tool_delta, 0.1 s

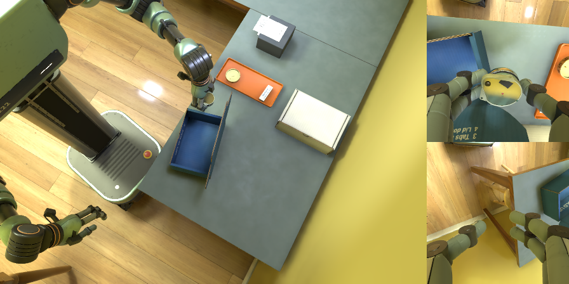R -356 1005 41, 37 90 24, 54 -42 73, 30, tips 0 -24 145, 12 23 147, -12 23 147. L -35 1060 459, 7 100 -3, 47 0 88, 41, tips 0 36 145, 12 -21 146, -12 -23 146. Base. Camera 1198, -1 96 28, 100 1 0

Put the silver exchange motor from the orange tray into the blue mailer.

R500500500500500500499t500500500i500500500m500500500 L499450507499500489485t500488498i500505499m500510497 B500500500
